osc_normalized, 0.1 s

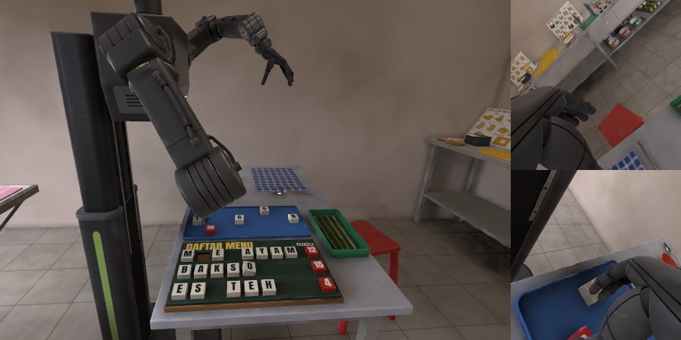R 166 -21 56, 0 -1 -100, -44 90 -1, 50, tips 13 8 105, 20 71 106, 5 71 105, -8 34 55, -18 33 49. L 429 202 470, 0 0 -100, -100 0 0, 81, tips 13 10 103, 18 -89 104, 3 -90 105, -11 -90 102, -24 -88 86. Base. Camera 241 -796 482, 11 94 -32, 99 -11 3

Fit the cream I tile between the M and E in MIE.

[-0.029, 0.080, -0.022, 0.005, 0.003, -0.140, -0.25, 0.000, 0.000, 0.000, 0.000, 0.000, 0.000, 0.000, 0.000, 0.000, 0.000, 0.000, 0.000, 0.000, 0.000, 0.000, -0.001, 0.002, 0.000, 0.000, 0.000, 0.000, -1.00, 0.000, 0.000, 0.000, 0.000, 0.000, 0.000, 0.000, 0.000, 0.000, 0.000, 0.000, 0.000, 0.000, 0.000, 0.000, 0.000, 0.000, 0.000]
